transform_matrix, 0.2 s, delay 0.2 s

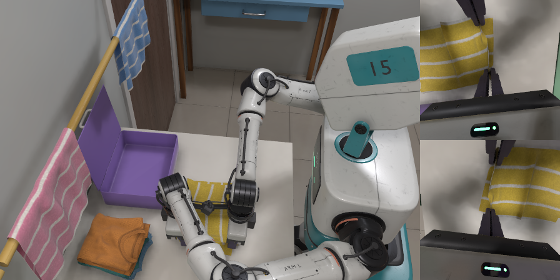R 338 142 14, 7 1 -100, 8 -100 0, 2. L 473 159 14, -7 0 -100, -8 100 0, 8. Base. Camera 291 681 1054, 14 -66 -74, -98 -20 0
right matrix: 0.995 0.076 0.069 0.338 0.076 -0.997 0.005 0.142 0.070 0.000 -0.998 0.014; gripper: 0.002
left matrix: -0.994 -0.079 -0.069 0.473 -0.079 0.997 -0.003 0.159 0.069 0.003 -0.998 0.014; gripper: 0.008
base: 0.000 0.000 0.000

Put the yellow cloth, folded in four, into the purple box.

right matrix: 0.995 0.075 0.069 0.338 0.075 -0.997 0.005 0.140 0.069 0.001 -0.998 0.013; gripper: 0.003
left matrix: -0.994 -0.079 -0.071 0.474 -0.078 0.997 -0.004 0.155 0.071 0.002 -0.997 0.013
